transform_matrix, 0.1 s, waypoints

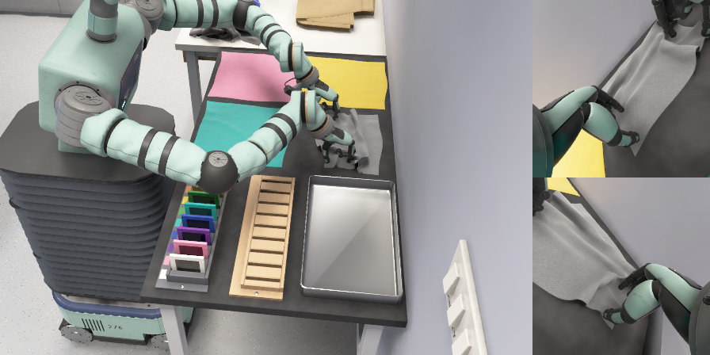R 668 -42 13, 0 0 -100, 99 11 0, 27, tips 13 12 105, 13 67 105, 5 37 63. L 627 133 13, 0 0 -100, -100 1 0, 27, tips 13 -12 105, 13 -67 105, 5 -36 62. Base. Camera 597 -1111 973, -8 71 -70, 99 10 0
right matrix: -0.107 0.994 -0.002 0.668 0.994 0.107 0.003 -0.042 0.003 -0.002 -1.000 0.013; gripper: 0.027; thumb: 0.013 0.012 0.105; index: 0.013 0.067 0.105; middle: 0.005 0.037 0.063
left matrix: -0.005 -1.000 0.001 0.627 -1.000 0.005 -0.004 0.133 0.004 -0.001 -1.000 0.013; gripper: 0.027; thumb: 0.013 -0.012 0.105; index: 0.013 -0.067 0.105; middle: 0.005 -0.036 0.062
base: 0.000 0.000 0.000

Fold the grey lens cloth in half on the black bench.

right matrix: -0.107 0.994 -0.004 0.668 0.994 0.107 0.002 -0.042 0.003 -0.004 -1.000 0.011; thumb: 0.013 0.011 0.105; middle: 0.005 0.036 0.062
left matrix: 0.002 -1.000 -0.001 0.628 -1.000 -0.002 -0.001 0.133 0.001 0.001 -1.000 0.009; thumb: 0.013 -0.012 0.104; index: 0.013 -0.067 0.106
